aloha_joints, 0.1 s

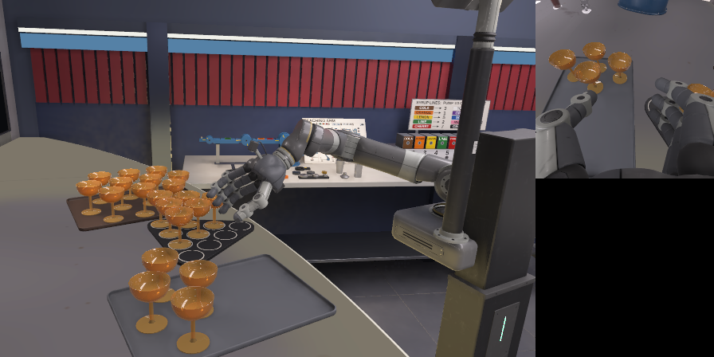R joints -21 84 105 108 84 -70 -26, 168 712 193, -5 82 -58, 100 6 0, 95, tips 0 -60 176, 30 58 178, 0 58 179, -30 58 178. Torso joints 774. Base. Camera -777 1115 575, 84 -45 -29, -46 -88 3
[-0.365, 1.463, 1.833, 1.892, 1.473, -1.216, -0.462, 0.62, 0.000, -0.060, 0.176, 0.030, 0.058, 0.178, 0.000, 0.058, 0.179, -0.030, 0.058, 0.178, 0.774, 0.000, 0.000, 0.000]

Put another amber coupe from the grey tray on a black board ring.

[-0.472, 1.476, 1.810, 1.843, 1.429, -1.218, -0.440, 0.63, 0.000, -0.061, 0.176, 0.030, 0.059, 0.178, 0.000, 0.058, 0.178, -0.030, 0.059, 0.178, 0.776, 0.000, 0.000, 0.000]
